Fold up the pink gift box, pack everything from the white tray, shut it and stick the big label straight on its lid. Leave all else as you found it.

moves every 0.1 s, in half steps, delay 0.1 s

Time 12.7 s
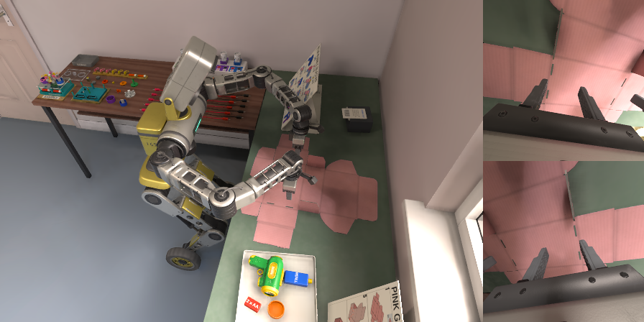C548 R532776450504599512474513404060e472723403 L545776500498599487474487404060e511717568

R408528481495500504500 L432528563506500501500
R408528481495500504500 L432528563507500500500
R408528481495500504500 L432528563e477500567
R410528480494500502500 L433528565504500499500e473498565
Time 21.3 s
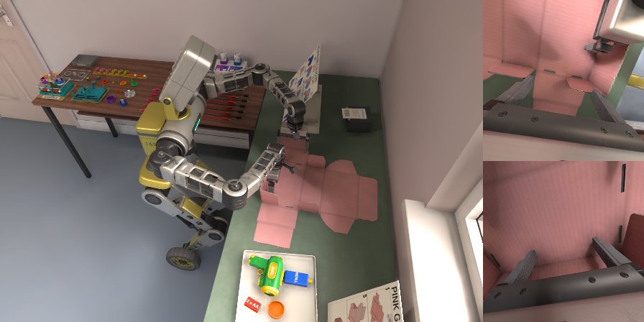C548 R520795475501600500474500404108e481730416 L542775507496599490404499527110e511720576

L514516499
L514516499
hold
hold
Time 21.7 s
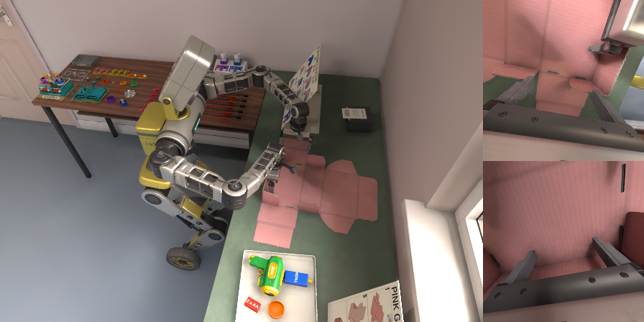C548 R520795475501600500474500404108e481730416 L544776506494599490404497527110e511721574

R499494498
R499452498
R501414502
R497402502e500442503
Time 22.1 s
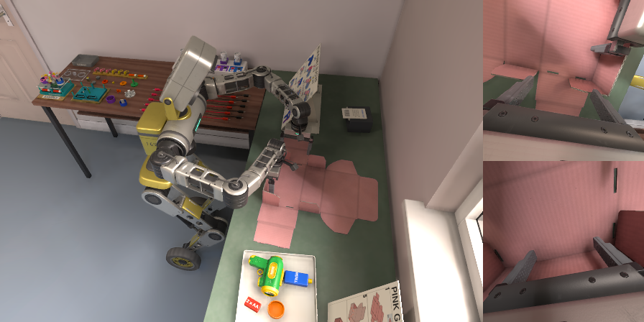C548 R520789475499600498474498404110e481728416 L544776506494599490404496527110e511721573

R485410504
R470424507
R466466508
R473508508
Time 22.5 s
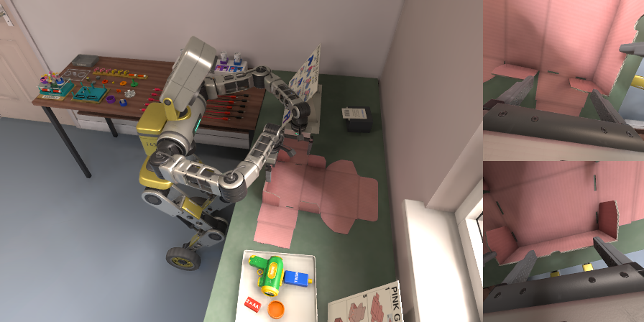C548 R515771476500600497474498404110e480718415 L544776506494599490404497527110e511721573

R490538503
R503544500 L514512499
R506536498 L532496493
L559482486e504484465
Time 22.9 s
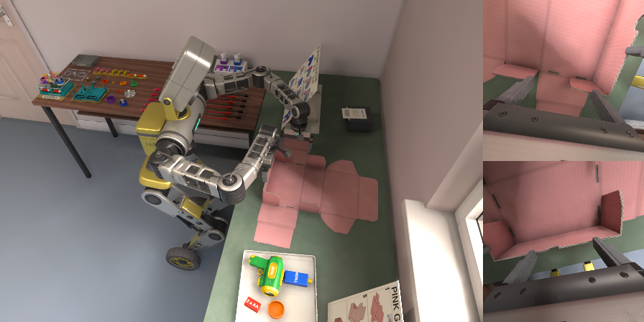C548 R513774477501600500474500404108e479719414 L545775506495599490404498527110e511721573

L577486480
L588500477
R506534495 L583524478
L568540481
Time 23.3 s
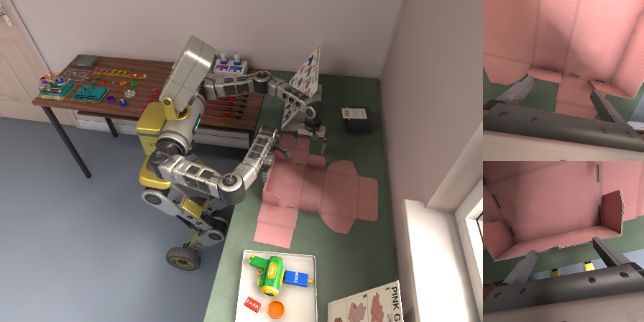C548 R513774477500600500474500404108e479719414 L561773502497599490404500527110e512720561

L550544487
L528528494
L510512497
hold
